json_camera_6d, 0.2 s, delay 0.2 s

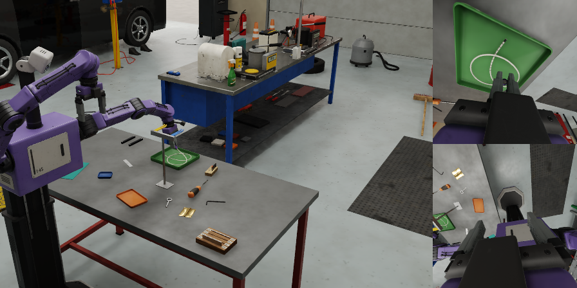R -485 -117 1850, -1 91 42, -58 34 -74, 94. L -250 10 2779, 18 93 33, 39 -38 84, 13. Base. Camera 1257, 1 -91 -42
{"right": {"position": [-0.485, -0.117, 1.850], "rotation": [0.811, 0.255, -0.526, -0.585, 0.338, -0.738], "gripper": 0.094}, "left": {"position": [-0.250, 0.010, 2.779], "rotation": [-0.901, 0.019, 0.433, 0.394, -0.378, 0.838], "gripper": 0.013}, "base": [0.000, 0.000, 0.000]}

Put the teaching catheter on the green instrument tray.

{"right": {"position": [-0.485, -0.117, 1.850], "rotation": [0.811, 0.255, -0.526, -0.585, 0.337, -0.738], "gripper": 0.094}, "left": {"position": [-0.266, 0.049, 2.805], "rotation": [-0.850, 0.277, 0.449, 0.326, -0.394, 0.859], "gripper": 0.000}, "base": [0.000, 0.000, 0.000]}
